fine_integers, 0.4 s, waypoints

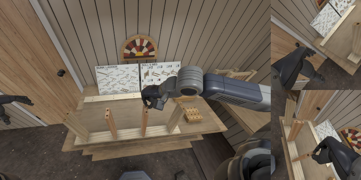R 391 -85 1203, 0 -1 -100, 73 68 -1, 0, tips 15 38 124, 16 56 125, 6 44 66, -10 42 58, -22 41 53. L 419 549 1168, 0 0 -100, -95 30 0, 94, tips 15 8 124, 21 -102 126, 4 -101 125, -12 -102 121, -28 -100 105. Base. Head -4 45. Camera 114 -4 1591, 71 -5 -71, -7 -100 0
39114,-8511,120347,12549,28731,-147,0,1539,3779,12439,1603,5600,12544,637,4407,6594,-1007,4211,5849,-2187,4113,5327,41943,54873,116760,18577,-25315,73,9417,1506,783,12431,2068,-10175,12553,375,-10092,12499,-1250,-10207,12136,-2771,-9995,10468,0,0,0,-702,7840

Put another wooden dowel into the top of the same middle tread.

38761,-7947,119535,12675,28710,-53,23,1640,4329,12341,1703,5150,12444,638,4407,6673,-990,4134,5922,-2088,4062,5322,41964,54853,116767,18577,-25318,69,9442,1502,819,12438,2073,-10169,12555,382,-10052,12522,-1243,-10218,12121,-2808,-10103,10456,2,-2,-2,-701,7845
